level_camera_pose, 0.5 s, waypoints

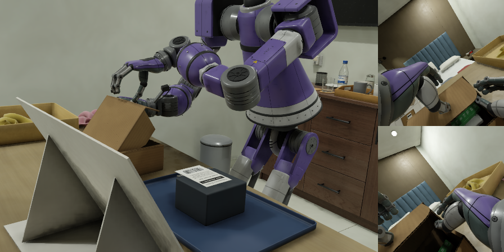R -235 287 1239, -42 20 -89, -90 -19 39, 15, tips 15 31 125, 21 62 125, 4 61 125, -12 60 121. L -182 211 1177, -38 90 -22, 78 43 45, 56, tips 15 -11 124, 21 -82 125, 4 -82 125, -12 -82 122. Base. Camera 417, 1 25 97, 100 -4 0
R441572560458520411410481539015t500500500i500500500m500500500r500500500 L454553544462590478578543545056t500500500i500500500m500500500r500500500 B500500500

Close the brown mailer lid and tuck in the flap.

R446572565458520411410481539019t500497499i500503500m500503500r500505500 L454553544462590479579543544056
